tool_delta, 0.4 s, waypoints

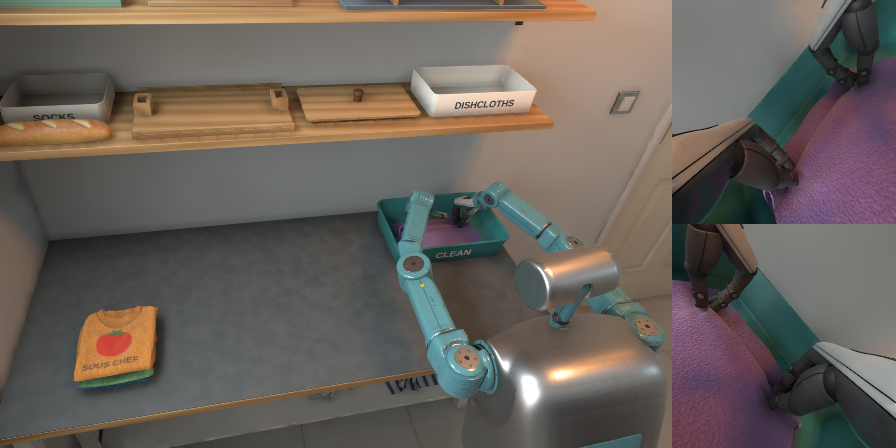R 512 1122 1377, 0 100 0, -45 0 89, 1, tips 14 37 126, 20 53 126, 2 52 127. L 342 1122 1335, 1 100 0, -2 0 -100, 1, tips 13 -37 126, 19 -53 126, 4 -53 127. Base. Camera 1950, 4 64 77, 100 -7 0

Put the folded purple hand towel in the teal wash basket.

R500501498499499500499t503524491i500485494m502490495 L499500499501499500499t504473490i500514494m501511494 B500500500
